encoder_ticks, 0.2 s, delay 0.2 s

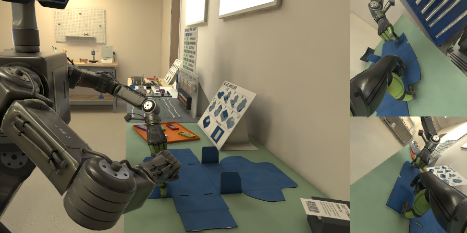R joints 61 47 -89 108 102 -26 -58, 394 -30 12, 17 33 -93, -5 95 32, 29, tips 15 16 107, 16 77 107, 6 43 74, -10 40 66, -21 39 60. L joints 62 63 -84 106 108 -46 -66, 397 193 5, 10 -8 -99, 1 100 -8, 28, tips 16 -18 107, 16 -77 108, 6 -43 74, -10 -40 66, -21 -39 60. Torso joints 452. Base. Camera 273 -841 473, 19 95 -26, 98 -18 4
2738,2588,1031,3278,3212,1749,1385,29,15,16,107,16,77,107,6,43,74,-10,40,66,-21,39,60,2748,2769,1087,3255,3271,1526,1292,28,16,-18,107,16,-77,108,6,-43,74,-10,-40,66,-21,-39,60,452,0,0,2048

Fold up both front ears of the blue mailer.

2700,2578,1046,3256,3252,1754,1321,31,18,12,107,16,77,107,6,43,74,-10,40,66,-20,39,60,2760,2763,1090,3269,3265,1521,1316,13,14,-21,102,16,-77,108,6,-43,74,-10,-40,66,-21,-39,60,452,0,0,2048
